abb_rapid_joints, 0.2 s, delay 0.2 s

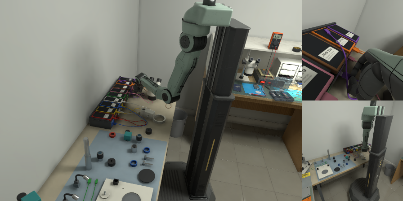R joints 57 11 82 -21 -60 56, 365 -520 776, 22 -5 -97, -24 -97 0, 0, tips 22 45 129, 26 63 131, 8 53 79, -13 51 69. Torso joints 693. Base. Camera 406 1177 1745, -9 -85 -52, -100 7 6
MoveAbsJ [57.4,10.9,82.0,-21.0,-59.7,55.8], vmax, fine, tool0;
g_MoveTo 0.0;
Set_thumb [21.8,45.3,128.9];
Set_index [25.5,62.9,131.5];
Set_middle [8.4,53.5,78.5];
Set_ring [-13.4,50.9,69.4];
Set_torso [693.5];
Set_base [0.0,0.0,0.0];

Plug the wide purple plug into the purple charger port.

MoveAbsJ [57.8,10.4,82.9,-20.7,-59.9,55.3], vmax, fine, tool0;
Set_thumb [22.9,52.1,125.8];
Set_index [26.5,55.8,127.4];
Set_middle [8.4,54.5,75.9];
Set_ring [-13.4,51.9,67.4];
Set_base [0.1,0.0,0.0];
